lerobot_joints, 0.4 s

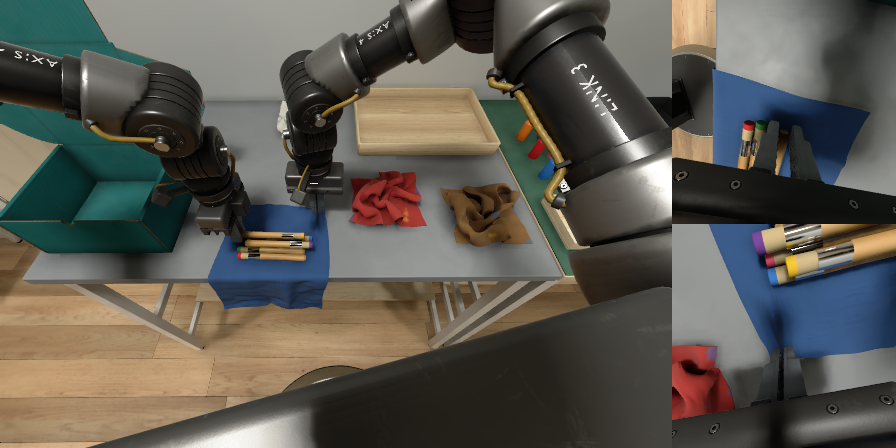R joints 110 4 -126 98 -53 15 18, 512 -72 14, 0 0 -100, 27 96 0, 3. L joints 112 10 -124 110 -55 11 81, 475 103 32, 0 0 -100, 96 -27 0, 14. Torso joints 628. Base. Head -14 55. Camera 120 -17 513, 56 -14 -82, -24 -97 0
{"right_j1.pos": 109.6, "right_j2.pos": 4.0, "right_j3.pos": -126.4, "right_j4.pos": 97.7, "right_j5.pos": -52.9, "right_j6.pos": 15.1, "right_j7.pos": 17.9, "right_grip.pos": 2, "left_j1.pos": 112.1, "left_j2.pos": 10.2, "left_j3.pos": -123.6, "left_j4.pos": 109.7, "left_j5.pos": -55.4, "left_j6.pos": 11.2, "left_j7.pos": 80.5, "left_grip.pos": 13, "t1.pos": 628.4, "forward.pos": 0.0, "left.pos": 0.0, "turn_left.pos": 0.0, "pan.pos": -13.9, "tilt.pos": 55.1}

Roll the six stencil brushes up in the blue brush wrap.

{"right_j1.pos": 109.3, "right_j2.pos": 4.0, "right_j3.pos": -126.6, "right_j4.pos": 97.6, "right_j5.pos": -52.8, "right_j6.pos": 14.9, "right_j7.pos": 17.9, "right_grip.pos": 5, "left_j1.pos": 111.8, "left_j2.pos": 10.4, "left_j3.pos": -123.6, "left_j4.pos": 110.4, "left_j5.pos": -55.3, "left_j6.pos": 10.6, "left_j7.pos": 81.0, "left_grip.pos": 9, "t1.pos": 628.2, "forward.pos": 0.0, "left.pos": 0.0, "turn_left.pos": 0.0, "pan.pos": -13.9, "tilt.pos": 55.1}
